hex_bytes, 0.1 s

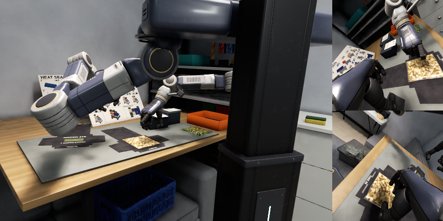R -51 292 983, 0 100 -4, -76 -2 -65, 28, tips 16 18 107, 16 78 109, 6 44 74, -10 40 66, -22 39 60. L -232 198 961, 6 99 13, -47 14 -87, 32, tips 16 -13 113, 16 -76 108, 6 -44 74, -10 -40 66, -22 -39 60. Base. Camera 363, 1 20 98, 100 -4 0

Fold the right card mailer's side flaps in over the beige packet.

7E27AF8157DC7EB7F8BC68048457E98087C87D180D8007E880180B7E97FD8017E884E83E8737DB81E86BB7180283486680E8247F3800800800800800800800800800800800800
